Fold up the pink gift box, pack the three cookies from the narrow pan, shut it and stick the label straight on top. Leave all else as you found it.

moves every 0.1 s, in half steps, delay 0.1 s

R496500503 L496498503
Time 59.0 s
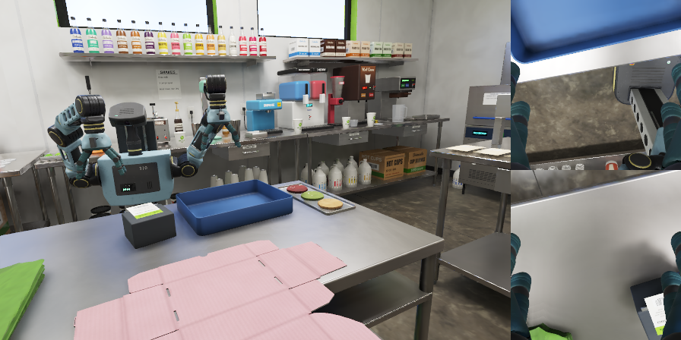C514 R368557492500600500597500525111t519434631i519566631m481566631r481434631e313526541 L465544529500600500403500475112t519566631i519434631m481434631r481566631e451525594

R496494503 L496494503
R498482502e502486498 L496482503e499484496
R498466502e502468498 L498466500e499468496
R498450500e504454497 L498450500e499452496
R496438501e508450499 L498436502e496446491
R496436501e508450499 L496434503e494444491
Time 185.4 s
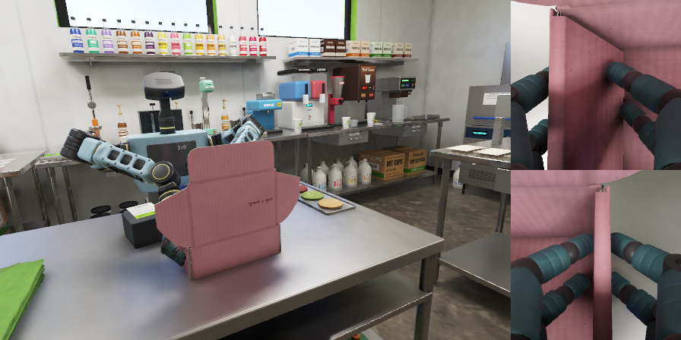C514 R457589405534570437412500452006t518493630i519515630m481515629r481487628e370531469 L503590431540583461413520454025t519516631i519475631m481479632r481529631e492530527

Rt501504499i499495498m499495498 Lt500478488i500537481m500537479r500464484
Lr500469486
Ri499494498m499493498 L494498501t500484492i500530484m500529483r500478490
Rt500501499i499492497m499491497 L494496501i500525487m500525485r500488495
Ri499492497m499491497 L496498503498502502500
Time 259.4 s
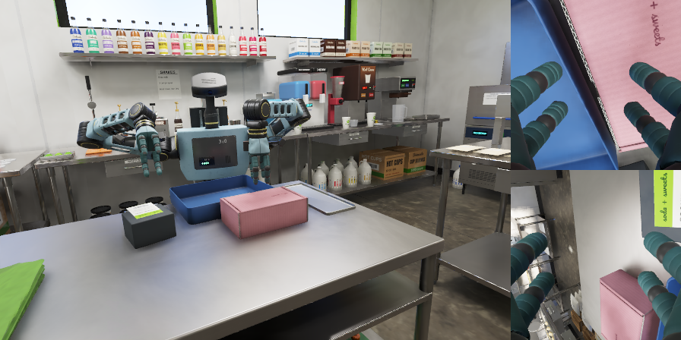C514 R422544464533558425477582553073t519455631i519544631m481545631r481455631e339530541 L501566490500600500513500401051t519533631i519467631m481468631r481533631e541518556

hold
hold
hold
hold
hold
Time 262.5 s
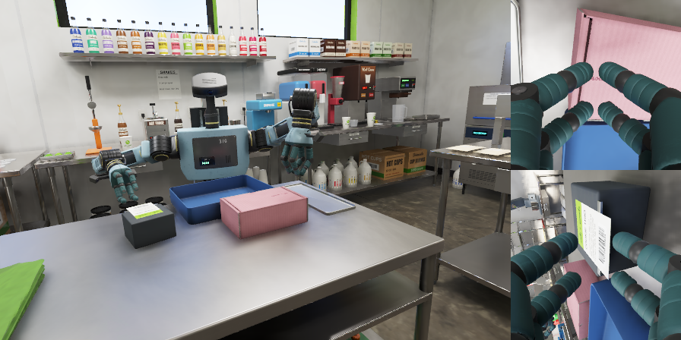C514 R397574476555538426477593530025t519479631i519521631m481521631r481479631e326569580 L529559479486598490421482442003t519510631i519490631m481490631r481510631e549526557

R535526481e493464461
R532516474e492456449
R529508472e496460446
R521502482e499474462
R511500492e498484480
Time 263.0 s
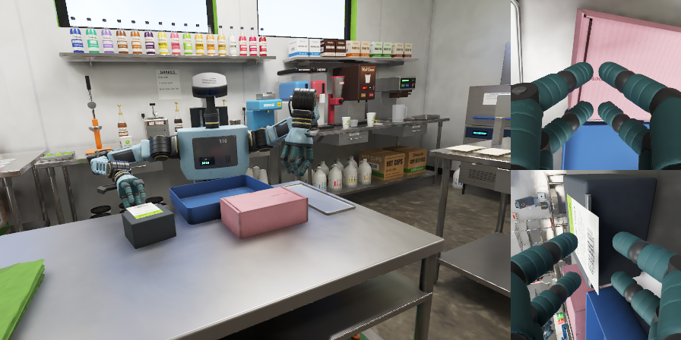C514 R404579471556534425479594527025t519479631i519521631m481521631r481479631e325562572 L529559479486598490421482442003t519510631i519490631m481490631r481510631e549526557

hold
hold
hold
hold
Rt500505500i500496500m500495500r500504500
hold
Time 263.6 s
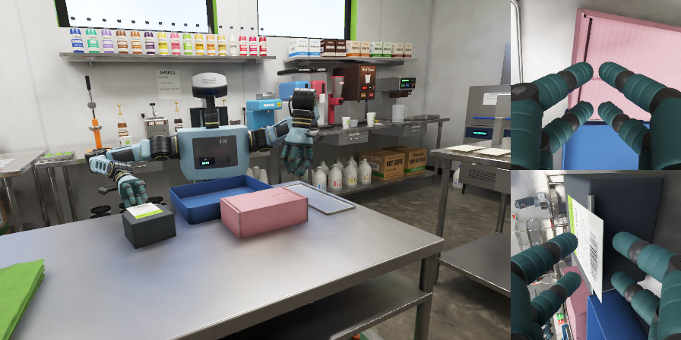C514 R405579471556534425479594527024t519480631i519520631m481520631r481480631e325561571 L529559479486598490421482442003t519510631i519490631m481490631r481510631e549526557

Rt500505500i500495500m500495500r500504500
Rt500505500i500495500m500495500r500504500
Rt500505500i500496500m500495500r500504500
Rt500505500i500495500m500495500r500504500
Rt500505500i500495500m500495500r500504500
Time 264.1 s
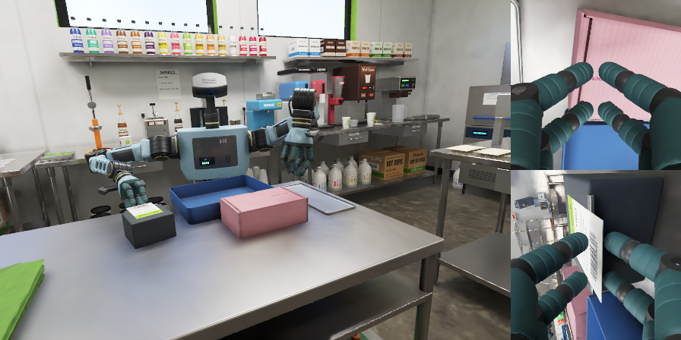C514 R405579471556534425479594527008t519488631i519513631m481512631r481486631e325561571 L529559479486598490421482442003t519510631i519490631m481490631r481510631e549526557

Rt500505500i500495500m500495500r500504500
Rt500505500i500495500m500495500r500504500
Rt500505500i500495500m500495500r500504500
R500492502t500501500i500495500m500496500r500504500
R500480502t500499500i500501500m500499500r500504501
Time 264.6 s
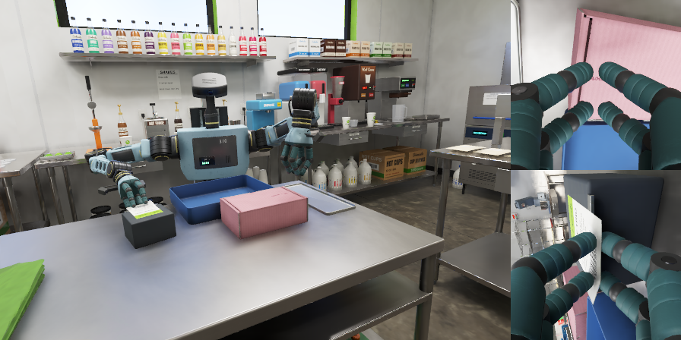C514 R404579471556534425479594527000t519493632i519508632m481507632r481491631e325561571 L529559479486598490421482442003t519510631i519490631m481490631r481510631e549526557

R504462497t500504498i500495498m500495498r500503499
R510442490498500498500t500510496i500489494m500488494r500509495
R519426482495500497500t500514494i500482491m500482490r500516491
R527412481493500493500t500513493i500481490m500481489r500517490
R544418486493500495500m500482490
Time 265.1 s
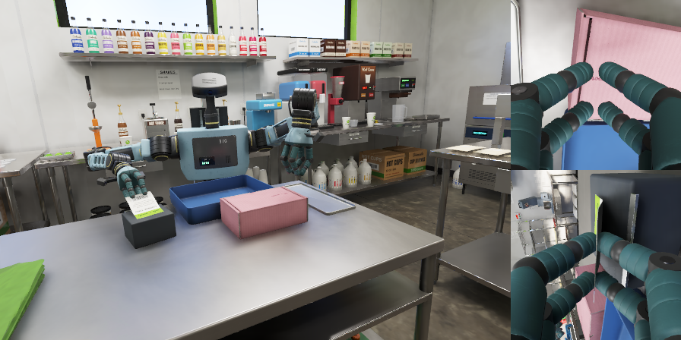C514 R407567468557532424481595526000t519496631i519507631m481505630r481493630e325558566 L529559479486598490421482442003t519510631i519490631m481490631r481510631e549526557

R571434499495504497500t500512494r500516491
R598456510496506499500
R617470519498508498500
R624476521498508498500e550418399
R629478525500508498500e569412393
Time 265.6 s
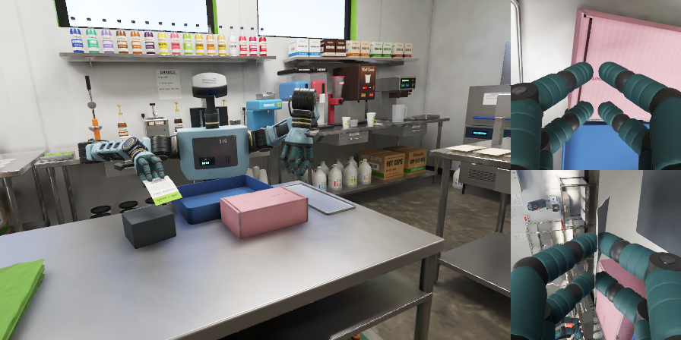C514 R427557469554530421482595524000t519496630i519507631m481505630r481493630e330545549 L529559479486598490421482442003t519510631i519490631m481490631r481510631e549526558

R629480525500508498500e586412394
R629484527500508498500e603420397
R629490527500508498500e616430405
R629496527500506498500e628442415
R631504526500506500500e638454423
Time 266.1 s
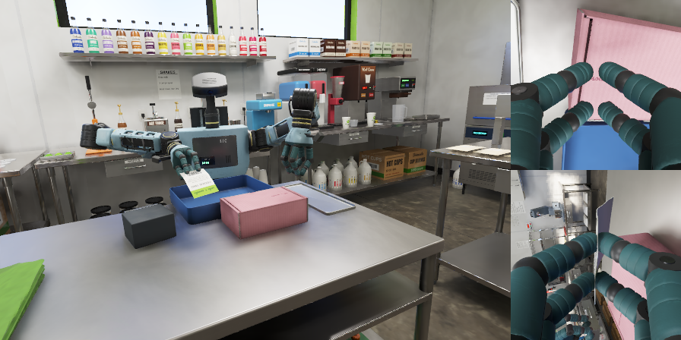C514 R454554473549530418485596525000t519496630i519507631m481505630r481493630e352529528 L529559479486598490421482442003t519510631i519490631m481490631r481510631e549526558

R631510524498506500500e646464434
R629514527498508500500e650476445
R629516527500508500500e651486459
R629516527500508500500e652496473
R629516525500506500500e648504486
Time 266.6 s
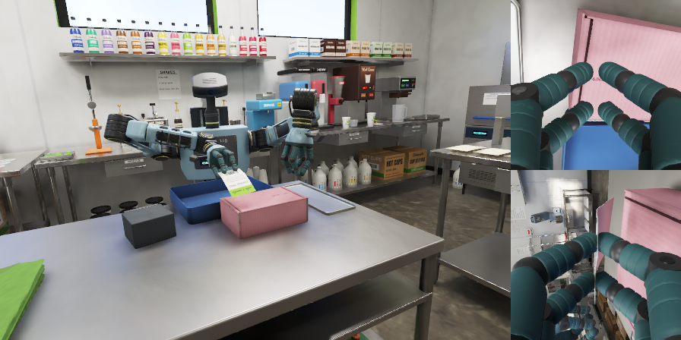C514 R482557477544530415486595526000t519496630i519507631m481505630r481493630e384523517 L530559479486598490421482442003t519510631i519490631m481490631r481510631e549526558

R604512521500506498500e619508496
R562508515
hold
hold
R496498501i500480489
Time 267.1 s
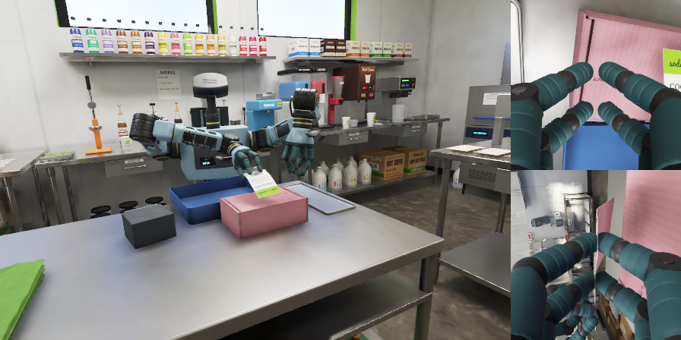C514 R496559480542529414487596526000t519496630i519507631m481505630r481493630e400524516 L530559479485598490421482442003t519510631i519490631m481490631r481510631e549526558

hold
hold
hold
R496498501
R496498499 L496498503
hold
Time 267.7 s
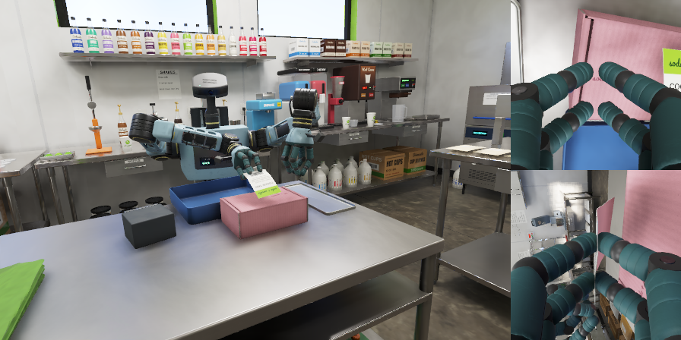C514 R496559480542529414487596526000t519496630i519507631m481505630r481493630e399524516 L530559479485598490421482442003t519510631i519490631m481490631r481510631e549526558

L496498503
hold
hold
R495518505500500502500 L463506485
R493536507505500505500 L426512465
R491548508509502506500 L397518450
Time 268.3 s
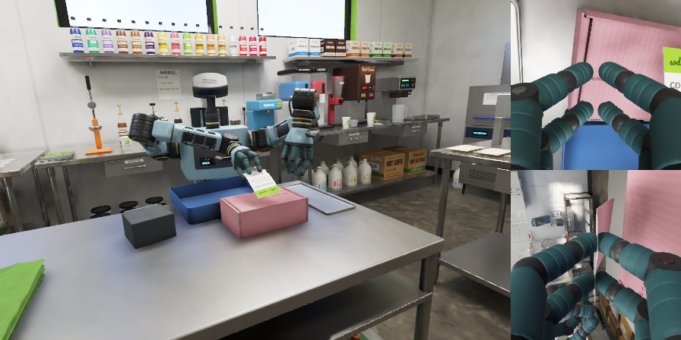C514 R496560480542530414487595527000t519496630i519507631m481505630r481493630e400525516 L527560478485598490421482442003t519510631i519490631m481490631r481510631e546526555

R491548508514502508500 L388520446
R492544510516500509500 L393530449
R494536513518500511500 L402540455
R496524511516500507500 L431548470
L465548486
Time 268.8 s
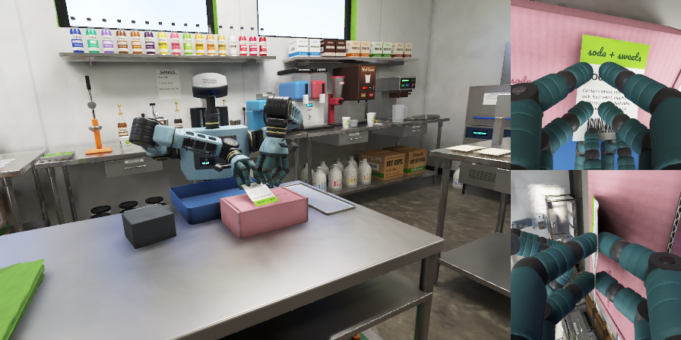C514 R494570482539541418481591537000t519496630i519507631m481505630r481493630e400528515 L505566467486599491420483442003t519510631i519490631m481490631r481510631e529529545

L489542498
Rt500511495 L498532502e508506500
L501524504e506504501
L499518504
L498514502
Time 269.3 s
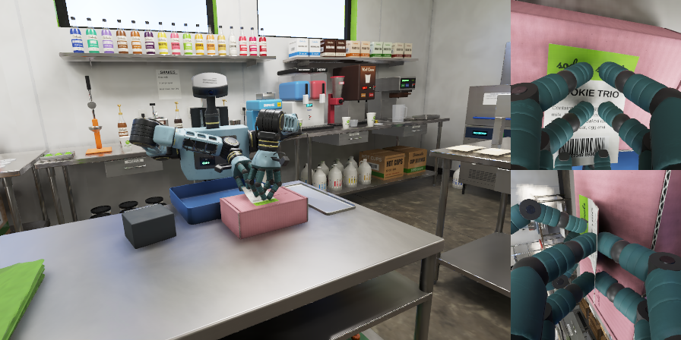C514 R494571482539544419480590539000t519495631i519507631m481505631r481493630e400528515 L503574466485598490421482442003t519510631i519490631m481492630r481510631e531531544

Lm500497501
Lm500496502
hold
Lm500494503
Li500499501
R498494502500500500500t500506497i500490495m500491496r500508496 Lm500493504
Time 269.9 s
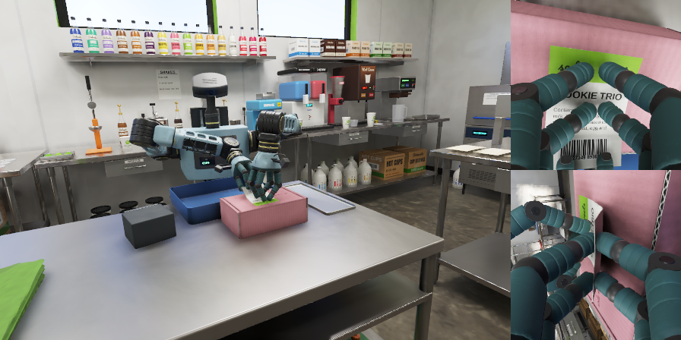C514 R494571482538544419480590539000t519495631i519507631m481505631r481493630e400528515 L503574466485598490421482442003t519510631i519491631m481493629r481510631e531531544

R498490502502500502500t500500499i500499500m500499500r500499500 Lm500492504
R498488502t500498500i500502500m500502500r500498500
R498486502504500501500t500496500i500504500m500504500r500496500 Lm500491504
R496486503505500503500t500489500i500509499m500510499r500490500e497488505 Li500498501
R497488505507500503500t500484500i500516499m500514498r500487501e497488505 Lm500491504
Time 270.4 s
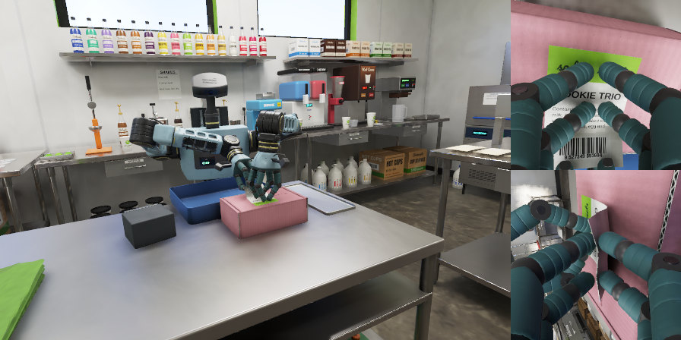C514 R494570482538547420479589541006t519489631i519512631m481514633r481488630e400527515 L502574466485598490421482442003t519510631i519491631m481492631r481510631e530531544

R490490520507500503500t500488500i500511500m500513497e491486504 Lm500491503
R476492545509500502500t500494500i500505500m500508497
R456498569513498506500t500499500m500502497
R436510579522496510500m500498499
R435536567529498513500i500497499m500496501
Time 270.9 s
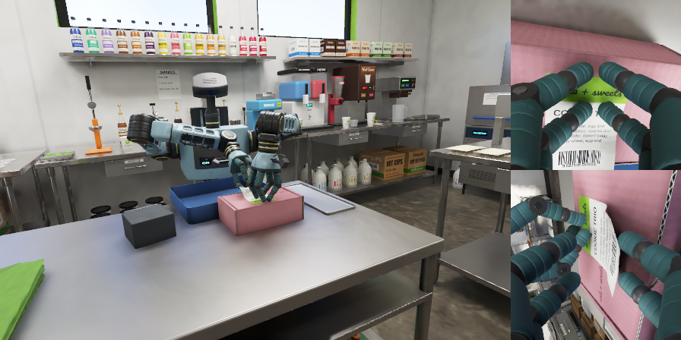C514 R489569491537554424476584548029t519478631i519523631m481527630r481479631e395524516 L502575466485598490421482442003t519510631i519490631m481490631r481510631e531531544

R457572541534498516500m500495501e478520492
R484584511532500516500e498528488 L496504511
R504570489523500512500 L487504527
R511542482 L480504544m500494502
R506524487507500503500 L474504556500500500500
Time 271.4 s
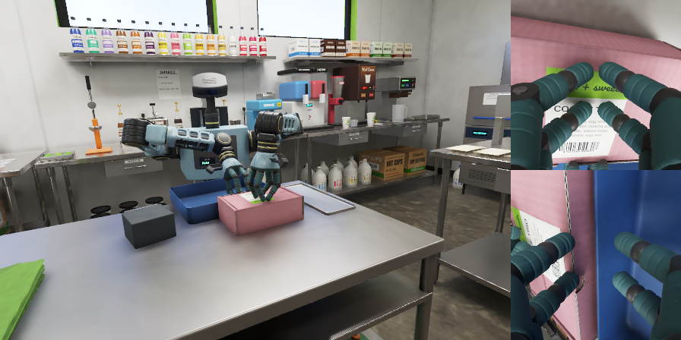C514 R484581495532569435469572562032t519474631i519522631m481522631r481477631e394528514 L501575469486598490421482442003t519510631i519490631m481488632r481510631e534530546

R504520487t500505499i500495499m500497499r500506499 L475504553
Rt500510498i500490497m500492498r500511498 L475504550i500500499m500497501
Rm500492498r500511498 L479504541m500498501
Rt500509498m500494498 Li500501500m500499501
Rm500498499r500509499 L496502511m500499500
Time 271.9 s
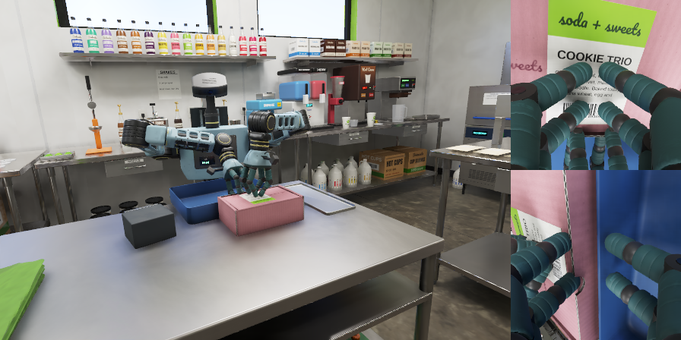C514 R485581494533569436469572562022t519475631i519513629m481515629r481479629e393528514 L496575479486598489421482442004t519510631i519490631m481487632r481510631e541528551

Rt500507498i500500501r500508499 Lm500499500
Rt500506499m500501501 Lm500500499
hold
Rr500507500 Lm500501500
Lm500502500
L501502496
Li500499500
L501504496
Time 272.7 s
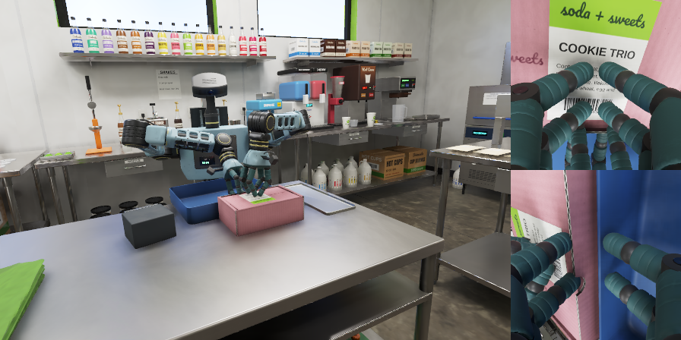C514 R485581494534569436469572562022t519475631i519513629m481515629r481479629e393529514 L496575479486598490421482442003t519510631i519491631m481489632r481510631e541529551

hold
Li500499500
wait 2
R498500498
R496482503 Li500498501
R491478516
R481482530t500505499m500499500 Lm500500499
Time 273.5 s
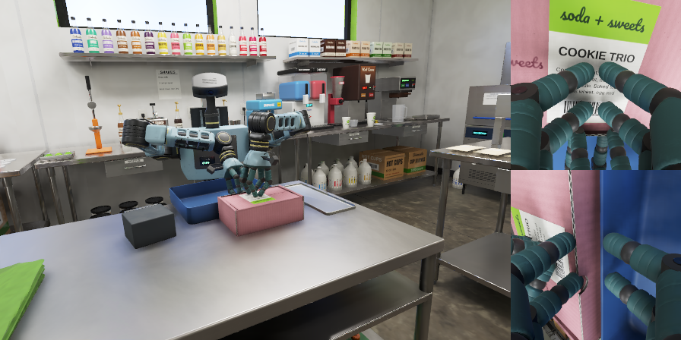C514 R484580494532570437468571563018t519479630i519513629m481515629r481483629e393527514 L496575478486598490421482442002t519510631i519491630m481490631r481510631e541528551

R479498539i500501500m500500501r500502500
R484514532t500497501i500509502m500507502r500493502
R491526518 Li500497502
R497528507 Li500496502m500500501
R502522498i500503500
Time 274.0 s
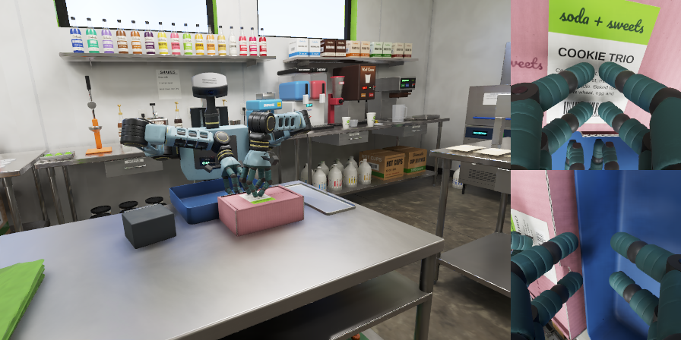C514 R482582500532571437468571563026t519478631i519521631m481521631r481479631e392528514 L496575479486598489421482442002t519510631i519491631m481490631r481510631e541528551

R504512491
R507506484
R508502480e506498501 Li500495502
R510500480
R510498480
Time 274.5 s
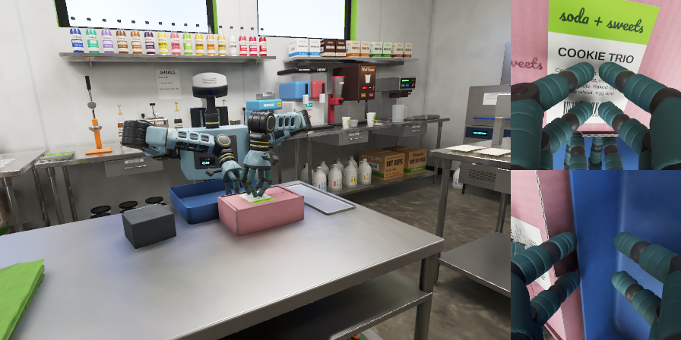C514 R483584496532571437468571563027t519479631i519522631m481522631r481479631e393528514 L496575479486598489421482442003t519510631i519491631m481490631r481510631e541528551

R510498480 Li500495502
R509500482 L500502500
R506500487t500498501
Rr500497501
Rt500497501r500496501 L498502502
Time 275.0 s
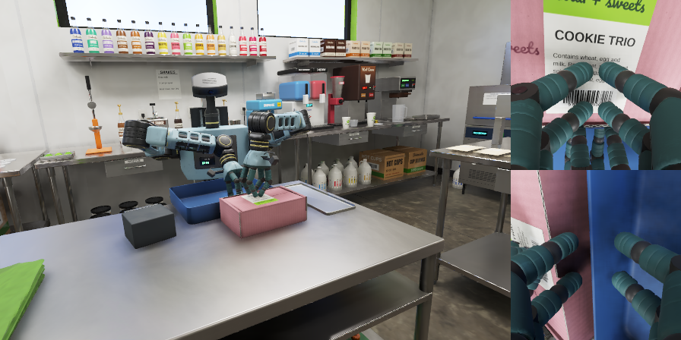C514 R485584493532571437468571563026t519479631i519522631m481522631r481480631e394529514 L496575478486598489421482442004t519510631i519490631m481490631r481510631e541528551

R500500500
Rr500496501
Rr500495501
L499502504t500512500i500483501m500489500r500512501
L497504507t500523500i500468499m500477500r500524500
Rt499497500 L500484510t500524500i500459497m500474500r500526500
Rr500495501 L507450513t500517499i500461496m500478499
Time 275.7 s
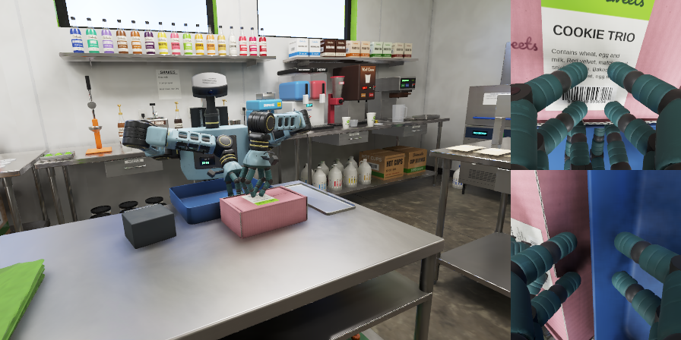C514 R485584493532571437468571563028t519478631i519522631m481522631r481479631e394529514 L496575479486598489420482442033t519526632i519477630m481478632r481524632e542528551

L524430522498494502500i500470495
Rt500501500 L552430541495488505500i500499501m500495500
R500498500t501502500 L576448559491480508500t500501500i500512503
R505498495r500498500 L595462570490478510500i500515503m500501500
R511500484r500499500 L599470573490478510500i500510502
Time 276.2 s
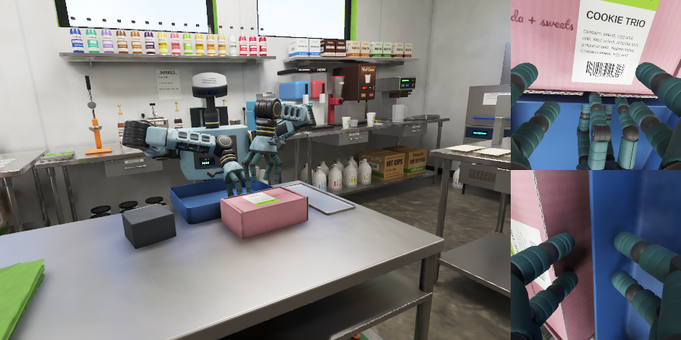C514 R485584493532571437468571563029t518477631i519522631m481522631r481476631e394529514 L505563486484598485426478437068t519538631i519454630m481461631r481538631e553525562

R519500472 L602472574492478510500e578512599
R525500461r500499500 L600472575492478510500i500503500
R533500447 L599472573492476510500
R536500442r500499500 L601474573492476510500i500501500
R540500440m500498500 L601474573492476510500
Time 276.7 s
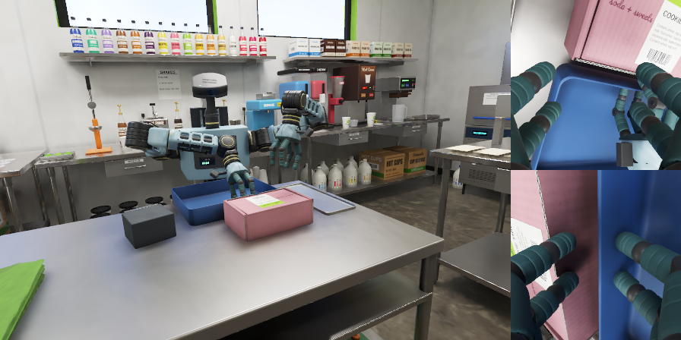C514 R490584486532571437468570564029t519477631i519523631m481523631r481477631e398531513 L526557501480594474440467427060t519538631i519462631m481462631r481538631e568529584

R538500440i500498500r500499501 L583478562493482507500
R534500443 L550486537
R527500450 L519494517
R523500459m500497499 L503498504502498500500
R517500470i500497500
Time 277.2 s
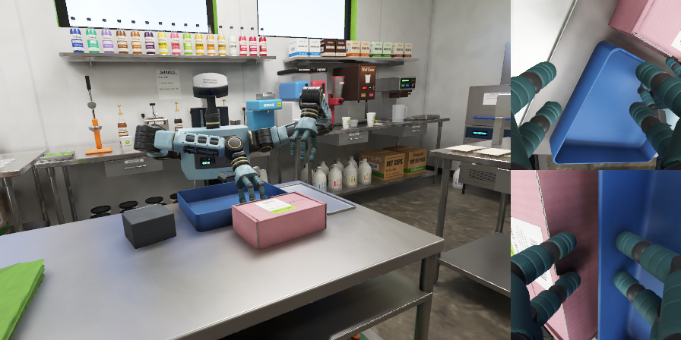C514 R497584474532571437468570564029t519478631i519523631m481523631r481479631e404534513 L540553510479592468448462423060t519538631i519462631m481462631r481538631e572534594

R509500484
Rr500497501
hold
hold
Rr500497500
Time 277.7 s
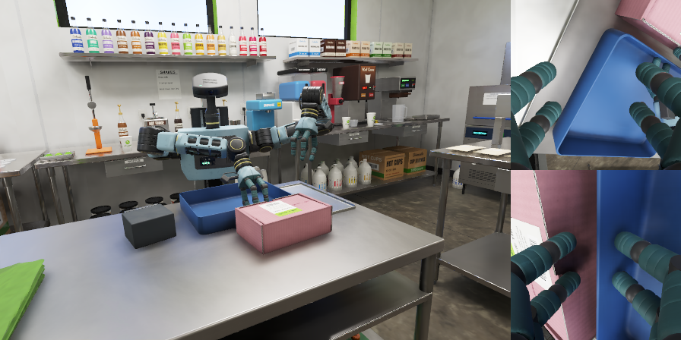C514 R499584471532571437468570563028t519478631i519522631m481522631r481478631e406535513 L540553510479593469449462423060t519538631i519462631m481462631r481538631e572534594

Rm500499500
Rm500501501
L496498503
L495496505
Ri500501500
hold
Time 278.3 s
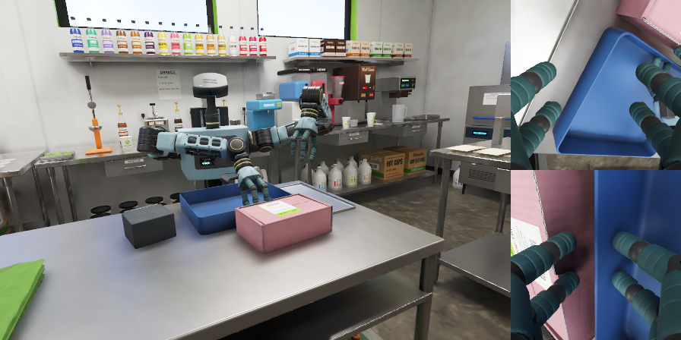C514 R499584471532571437468571563027t519478631i519521631m481522631r481478631e406535513 L539553511479593469449462423060t519538631i519462631m481462631r481538631e572534594

hold
R489474516500500502500t500497500i500504500m500503500r500495501e494482503
R477448531502500502500t500485500i500515500m500515500r500481500e481466506
R460424534504496501500t500485500i500516500m500516500r500483500e458456506
R442416527505492503500r500490499
R428412516505488503500
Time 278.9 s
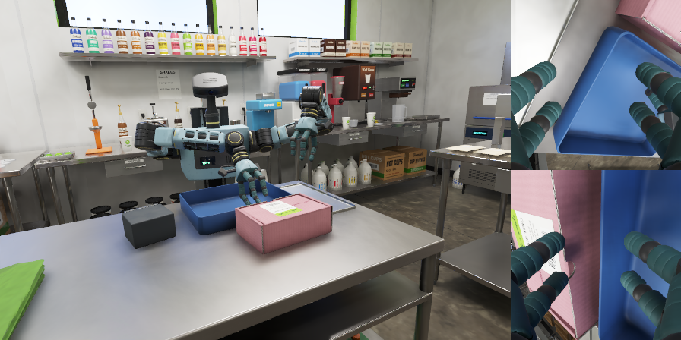C514 R495575475532572438467570564054t519464631i519534632m481535632r481463631e399528514 L540553511479593469449462423060t519538631i519462631m481462631r481538631e572534594

R416414508507486503500
R406422499507486503500
R399432493507486505500
R392440486505484505500
R393448484505484505500
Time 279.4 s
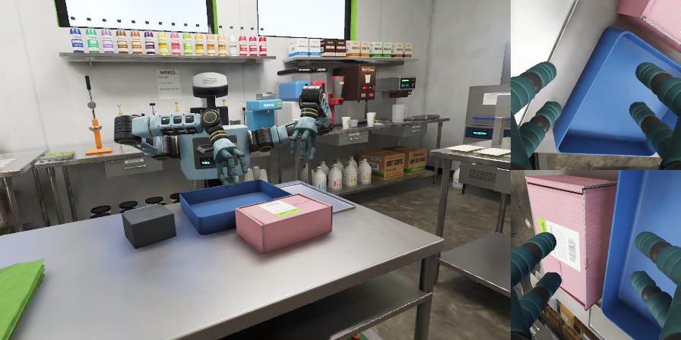C514 R477559476536575444459566563060t519462631i519538631m481538632r481462631e379525517 L539553511479593469449462423060t519538631i519462631m481462631r481538631e572534594

R422466488
R458484494
hold
hold
hold
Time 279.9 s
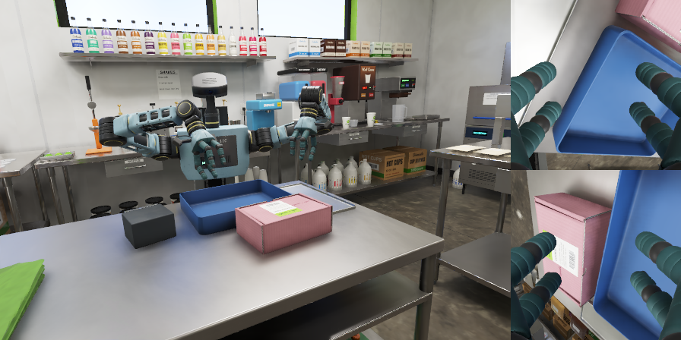C514 R465553474538576448454564561060t519462631i519538631m481538632r481462631e371526519 L539553511479593469449462423060t519538631i519462631m481462631r481538631e572534594

R496498503
hold
hold
R496498503
hold
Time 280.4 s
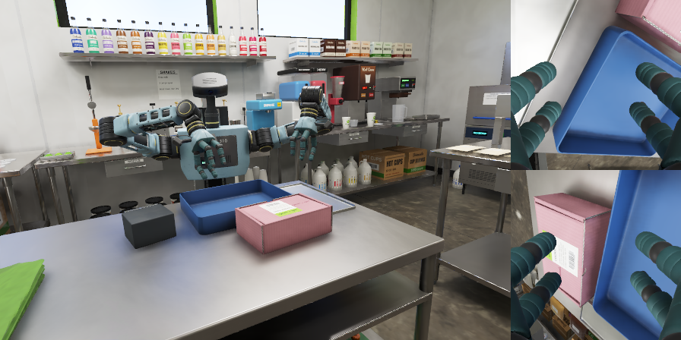C514 R465553474538577448454564561060t519462631i519538631m481538632r481462631e370526519 L539553511479593469449462423060t519538631i519462631m481462631r481538631e572534594

hold
hold
hold
hold
hold
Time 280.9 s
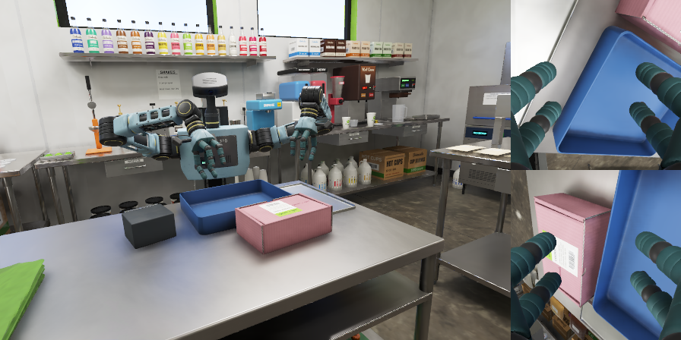C514 R465553474538577448454564561060t519462631i519538631m481538632r481462631e370526519 L539553511479593469449462423060t519538631i519462631m481462631r481538631e572534594

done
